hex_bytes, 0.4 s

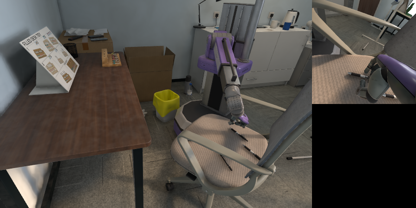R 500 688 895, -15 97 21, 98 11 18, 6, tips 18 30 104, 18 65 105, 6 36 87, -9 31 78, -18 32 70. Base. Camera 1229, 1 52 85, 100 -3 0

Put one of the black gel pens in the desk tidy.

6B99C28D879A76B47AEF5800800800800800800800800800800800800800800800800800800
